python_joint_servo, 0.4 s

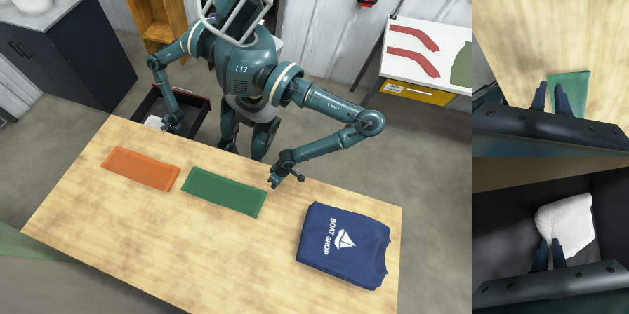R joints 41 52 -111 88 -166 64 71, 309 -420 692, 26 -52 -82, 18 -81 57, 10. L joints 43 100 -84 135 -125 51 139, 256 378 921, 17 -1 -98, 98 0 17, 17. Torso joints 494. Base. Camera 652 517 1936, -34 -32 -88, -65 76 -3
right.servo_j([0.723, 0.908, -1.939, 1.541, -2.896, 1.125, 1.247])
right.gripper.move(0.010)
left.servo_j([0.754, 1.737, -1.461, 2.361, -2.175, 0.883, 2.422])
left.gripper.move(0.017)
torso.move(0.494)
base.move(0.000, 0.000, 0.000)

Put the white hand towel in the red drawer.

right.servo_j([0.716, 0.832, -1.974, 1.498, -2.863, 1.233, 1.167])
right.gripper.move(0.006)
left.servo_j([0.758, 1.738, -1.456, 2.363, -2.166, 0.889, 2.417])
torso.move(0.493)
